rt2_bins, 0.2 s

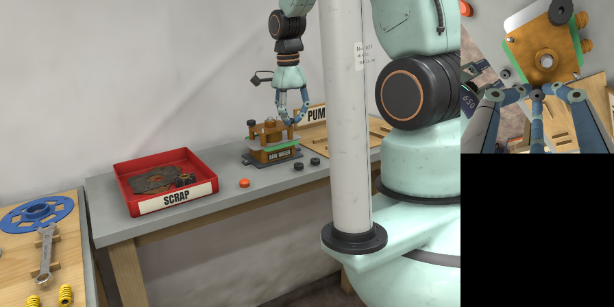R 386 -1 112, -1 0 -100, 58 -81 -1, 19, tips 0 -17 146, 15 8 146, -15 9 146. Base. Camera -411 515 408, 86 -35 -38, -41 -91 -9

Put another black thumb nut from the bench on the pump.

0 128 128 127 126 128 38 248 128 128 128 128 128 128 128 128 128 128 128 128
